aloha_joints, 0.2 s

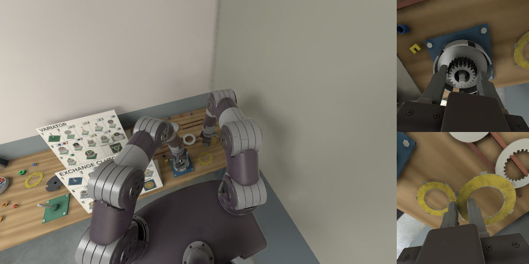R joints 8 43 43 78 1 16 -61, 438 -244 934, 0 1 -100, 79 -61 0, 21. L joints -35 49 35 77 0 18 10, 388 -43 926, 0 0 -100, -42 -91 0, 54. Torso joints 890. Base. Camera 12 -27 1755, 54 -19 -82, -34 -94 0
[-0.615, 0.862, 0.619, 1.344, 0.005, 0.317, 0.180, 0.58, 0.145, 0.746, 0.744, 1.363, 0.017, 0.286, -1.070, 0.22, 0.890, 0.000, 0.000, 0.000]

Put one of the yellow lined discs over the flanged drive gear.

[-0.612, 0.776, 0.626, 1.410, 0.005, 0.329, 0.177, 0.58, 0.051, 0.692, 0.770, 1.425, 0.022, 0.253, -0.929, 0.10, 0.890, 0.000, 0.000, 0.000]
